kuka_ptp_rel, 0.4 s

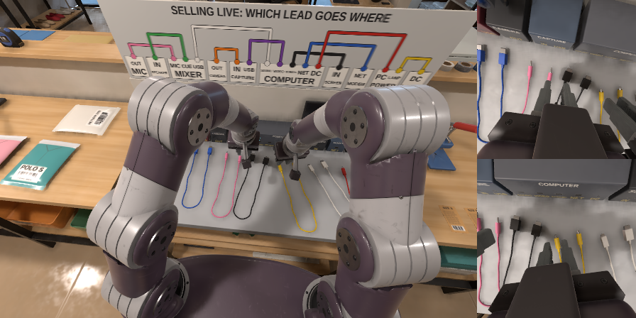R joints -12 24 6 114 3 16 -6, 487 -97 59, 33 8 -94, 25 -97 0, 21. L joints -22 22 15 100 -17 26 37, 502 41 75, 34 0 -94, 0 -100 0, 24. Torso joints 640. Base. Camera 17 8 649, 61 7 -79, 11 -99 0

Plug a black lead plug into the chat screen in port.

R: PTP_REL {A1 0.06, A2 1.19, A3 1.53, A4 0.36, A5 2.46, A6 -3.46, A7 -3.53}
L: PTP_REL {A1 0.01, A2 0.04, A3 -0.01, A4 -0.05, A5 0.03, A6 0.02, A7 -0.03}
